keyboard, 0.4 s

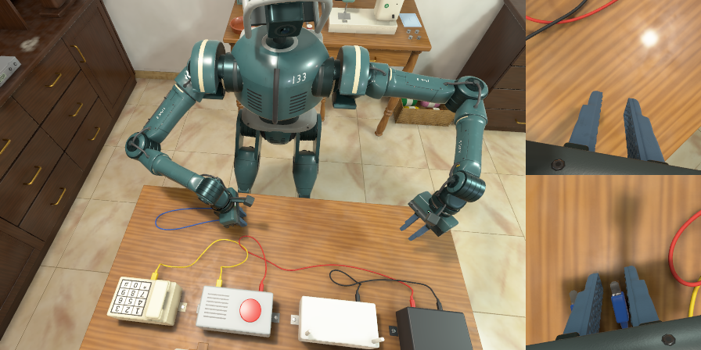R -85 873 408, 35 94 3, 10 0 -100, 24. L 408 798 328, -32 93 -17, -48 -1 88, 24. Base. Camera 888, -2 83 56, 100 2 0

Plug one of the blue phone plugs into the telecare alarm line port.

R> d1 f2 s1 x24
